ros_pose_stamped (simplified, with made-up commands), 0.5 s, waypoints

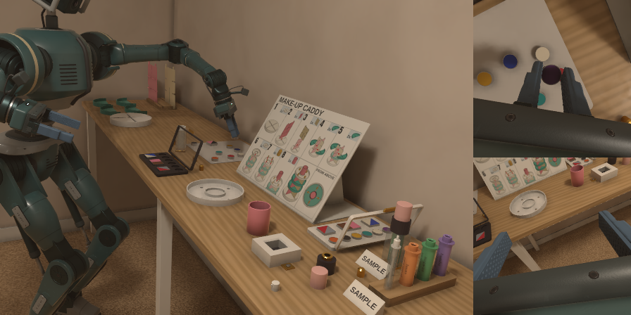R 385 -404 225, 83 44 -35, 47 -88 -1, 110. L 600 257 95, 39 4 -92, 9 -100 -1, 25. Base. Camera 1028 -1266 509, -25 92 -31, 96 28 7
right_pose: {position: {x: 0.3852, y: -0.4041, z: 0.2249}, orientation: {x: -0.797, y: -0.196, z: -0.554, w: 0.142}}
right_gripper: {position: 0.1100}
left_pose: {position: {x: 0.6001, y: 0.2568, z: 0.0955}, orientation: {x: -0.978, y: -0.041, z: -0.202, w: 0.013}}
left_gripper: {position: 0.0248}
base: {forward: 0.0000, left: 0.0000, turn_left: 0.000}

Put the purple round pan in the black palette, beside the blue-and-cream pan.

right_pose: {position: {x: 0.3852, y: -0.4043, z: 0.2248}, orientation: {x: -0.797, y: -0.196, z: -0.554, w: 0.142}}
left_pose: {position: {x: 0.4416, y: 0.1668, z: 0.1697}, orientation: {x: -0.980, y: -0.024, z: -0.199, w: 0.010}}
left_gripper: {position: 0.0209}
base: {forward: 0.0000, left: 0.0003, turn_left: 0.000}
